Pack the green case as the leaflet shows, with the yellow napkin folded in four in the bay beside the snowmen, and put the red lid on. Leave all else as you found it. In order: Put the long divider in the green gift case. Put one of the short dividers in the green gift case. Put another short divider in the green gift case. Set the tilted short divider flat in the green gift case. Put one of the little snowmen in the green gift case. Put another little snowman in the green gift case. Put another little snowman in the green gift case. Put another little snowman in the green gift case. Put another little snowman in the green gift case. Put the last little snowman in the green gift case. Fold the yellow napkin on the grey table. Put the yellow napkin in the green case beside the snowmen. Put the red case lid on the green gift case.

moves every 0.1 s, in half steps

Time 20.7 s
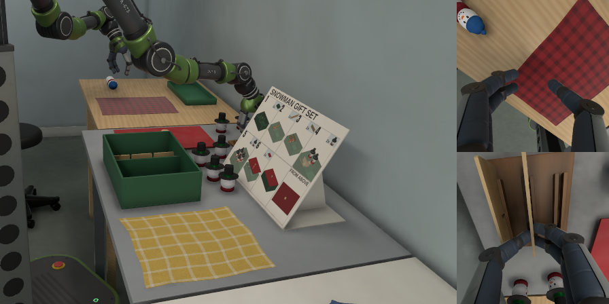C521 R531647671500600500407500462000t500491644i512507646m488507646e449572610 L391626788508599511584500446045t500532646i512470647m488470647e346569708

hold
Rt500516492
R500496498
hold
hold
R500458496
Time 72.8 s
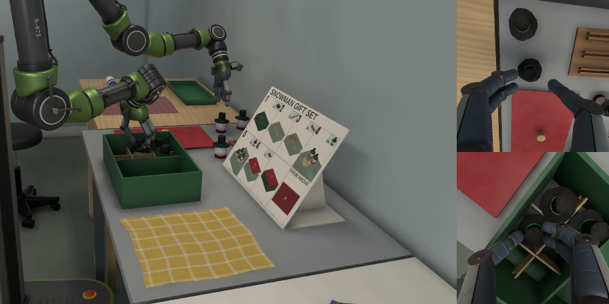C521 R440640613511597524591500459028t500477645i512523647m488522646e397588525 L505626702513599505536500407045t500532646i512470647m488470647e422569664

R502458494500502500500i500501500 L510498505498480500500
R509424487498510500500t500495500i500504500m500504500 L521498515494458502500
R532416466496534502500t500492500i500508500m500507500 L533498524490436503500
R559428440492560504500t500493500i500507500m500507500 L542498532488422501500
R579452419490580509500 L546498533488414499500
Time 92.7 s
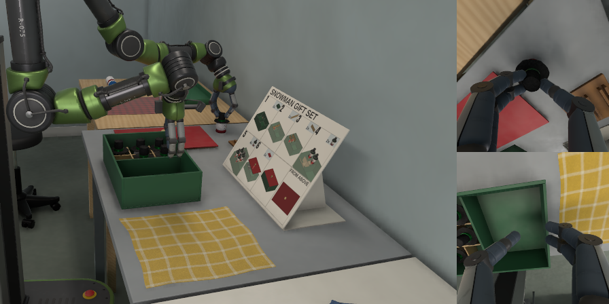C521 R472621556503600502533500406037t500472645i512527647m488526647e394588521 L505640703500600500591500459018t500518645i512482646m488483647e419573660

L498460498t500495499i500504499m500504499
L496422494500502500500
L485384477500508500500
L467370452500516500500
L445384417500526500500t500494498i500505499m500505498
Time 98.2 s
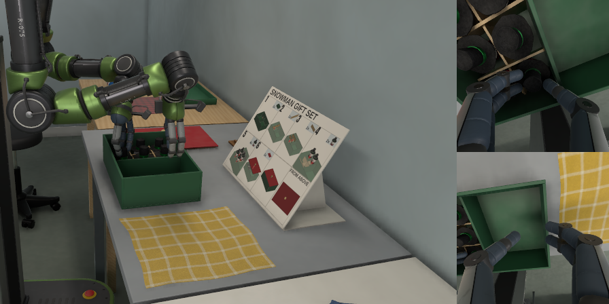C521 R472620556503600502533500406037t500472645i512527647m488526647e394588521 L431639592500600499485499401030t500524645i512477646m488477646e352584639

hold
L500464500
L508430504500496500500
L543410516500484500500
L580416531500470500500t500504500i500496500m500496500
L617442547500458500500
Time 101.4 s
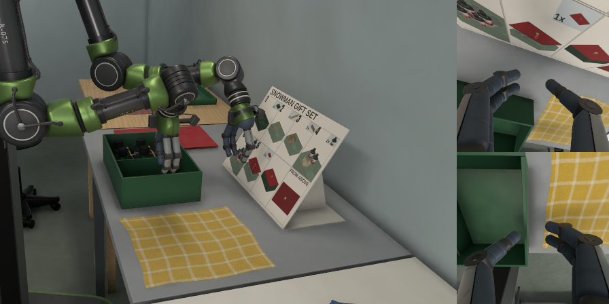C521 R468626537500600500543500410037t500472645i512527647m488526647e396588500 L518630570500600499555499417038t500528645i512473647m488473647e421583604

B505445428
B504449433
B504457443
B503467455
B503478470
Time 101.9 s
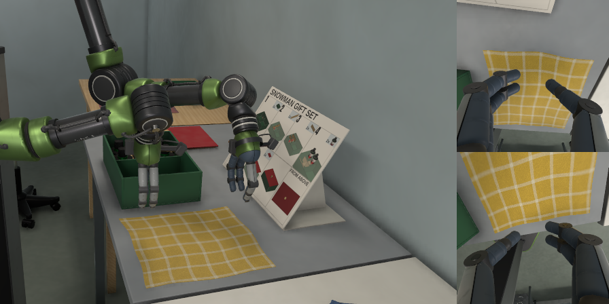C521 R463626494500600500524500403037t500472645i512527647m488526647e383588471 L517630515500600500537500407038t500528645i512473647m488473647e431583567

hold
hold
hold
hold
hold
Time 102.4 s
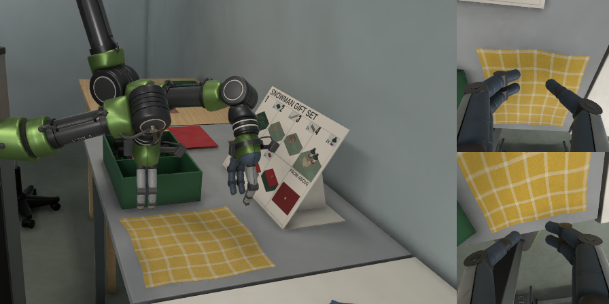C521 R463626493500600500523500403037t500472645i512527647m488526647e382588469 L518630515500600499536499407038t500528645i512473647m488473647e432583563

hold
R498500496
hold
hold
hold
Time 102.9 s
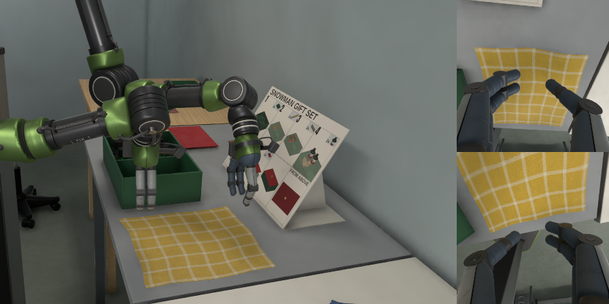C521 R463626492500600500523500403037t500472645i512527647m488526647e382588468 L518630513500600499536499407038t500528645i512473647m488473647e432583563

R500530502 L500524504
R502564504 L500550504
R502598504 L502578506
R502614506 L502592506502498500500
R502614504 L502598506
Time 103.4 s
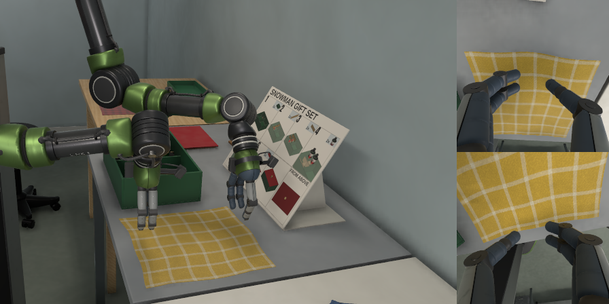C521 R464641493500600500523500403037t500472645i512527647m488526647e382588468 L518642514500600500536500407038t500528645i512473647m488473647e432583563

R500606504 L500594504
R500582502 L498576502
R498558500 L498554502
R498532500 L498530502
hold
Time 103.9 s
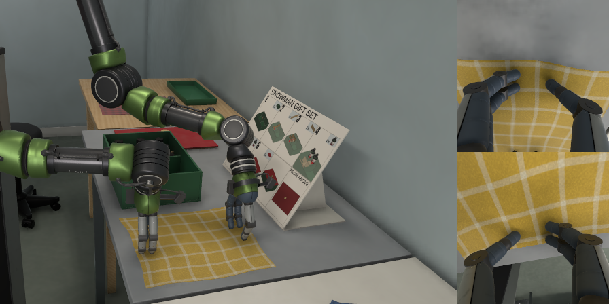C521 R464654493500600500523500403037t500472645i512527646m488526646e383588468 L519654515500600500537500407038t500528645i512473646m488473646e433583563

L498504500
Rt500504500i500496500m500496500 Lt500496500i500504500m500504500
Rt500505500
Ri500495500 Lt500496500i500504500m500504500
Rt500505500i500496500m500496500 Lt500496500i500504500m500504500
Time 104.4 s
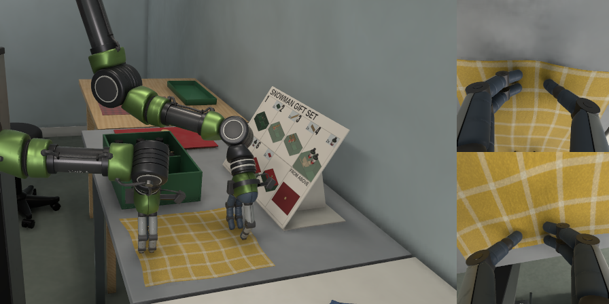C521 R464654494500600500523500403030t500475645i512523646m488523646e383587468 L519654515500600500537500407031t500525645i512477646m488477646e433583563

Rt500505500i500496500m500496500 Lt500496500i500504500m500504500
Ri500496500 Lt500496500m500504500
Rt500505500i500496500m500496500 Lt500496501i500504501m500504501
Rt500505500i500496500 Lt500496501i500504501m500504501
Ri500496500m500496500 Lt500496500m500504500
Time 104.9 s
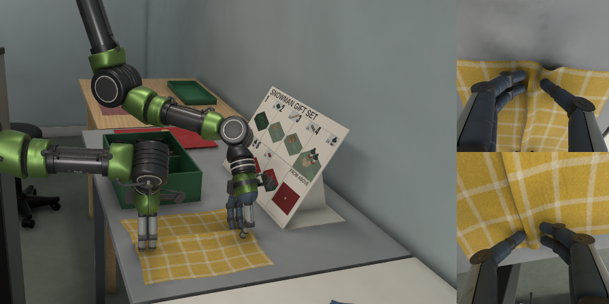C521 R464654494500600500523500403020t500480645i512517646m488518646e383588468 L519654515500600500537500407020t500519646i512482647m488482647e433583563

Rt500505500i500496500 Lt500495500i500505500m500505500
Rt500505500i500496501m500497501 Lt500495500i500505500m500505500
Ri500496501m500497501 Lt500495500i500505500m500505500
Rt500505500i500496500m500496500 Lt500495500i500505500m500505500
Rt500505500i500495500m500496500 Lt500495500i500505500m500505500
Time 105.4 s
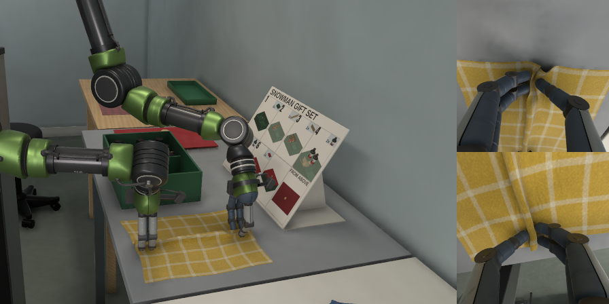C521 R464654494500600500523500403009t500486645i512512646m488513646e383588468 L519654515500600500537500407006t500512645i512489646m488489646e433583563

Rt500505500i500495500m500496500 Lt500496500i500505500m500505500
Rt500505500m500496500 Lt500496500i500504500m500505500
Rt500505500i500495500m500496500 Lt500496500i500505500m500505500
Rt500505500i500495500m500496500 Lt500496500i500504500m500505500
Rt500505500i500495500m500496501 Lt500499500i500505500m500505500
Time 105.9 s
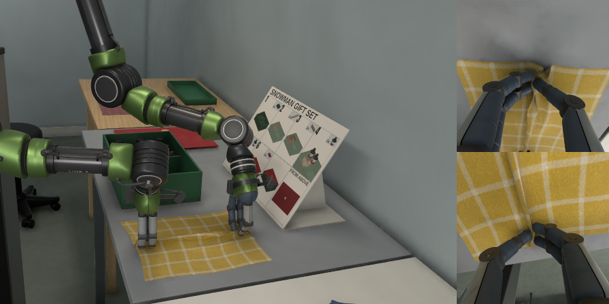C521 R464654494500600500523500403000t500490646i512507647m488508646e383588468 L519654515500600500537500407000t500508646i512493647m488493647e433583563

Rt500506500i500495500m500496501 Lt500500499i500506500m500506500
Rt500504500i500494500m500495500 Lt500500499i500507499m500501499
Rt500501499i500498499m500494499 Lt500490496i500506497m500507497
Rt500508497i500494498m500495498 Lt500481492i500511494m500512494
Rt500516492i500488494m500489494 Lt500476488i500515491m500518491
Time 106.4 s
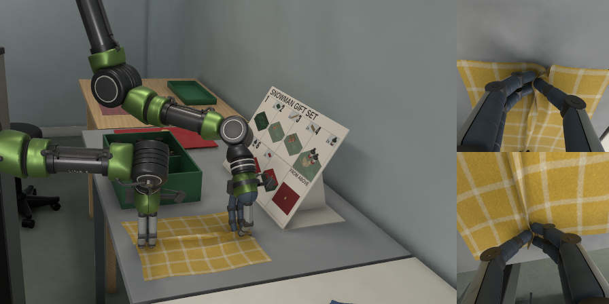C521 R464654494500600500523500403000t500490646i512505647m488504647e383588468 L519654515500600500537500407000t500509646i512495647m488494647e433583563

Rt500524488i500482491m500485492
Rt500525487i500481491m500483491
Rt500524487i500482491
hold
Lt500478488
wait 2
R494480502 L496480506m500517491
R491454511 L495452512
R486426529 L490424531
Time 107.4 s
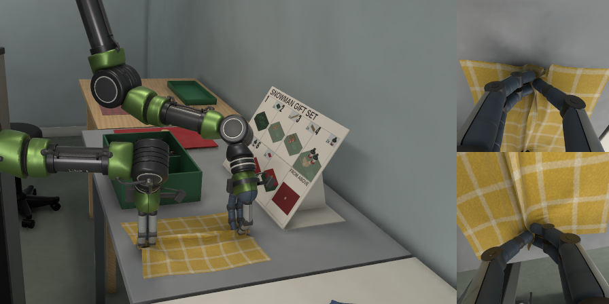C521 R464652494500600500523500403000t500492646i512504647m488504647e382588468 L518652515500600500536500407000t500508645i512495647m488495647e432583563

R477412547 L481408549
R468408568 L472404570
R465408580 L465404582
R463408586 L465404588
R463408588 L463406590
